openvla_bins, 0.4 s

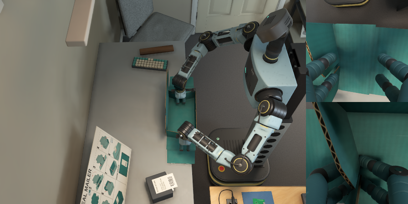R 174 -19 1913, 11 43 89, 0 90 -44, 0, tips 19 -5 128, 19 9 129, -19 8 127, -19 -7 125. L 176 224 1707, 6 40 92, -4 92 -39, 60, tips 18 38 131, 19 -38 131, -19 -38 131, -19 38 131. Base. Camera 2409, -5 -55 -83

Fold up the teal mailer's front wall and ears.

128 128 128 128 128 128 0 128 128 128 128 128 128 128 128 128 128 128 128 144 94 150 128 128 128 139 128 128 128 128 128 128 128 128 128 128 128 128 128 128 128
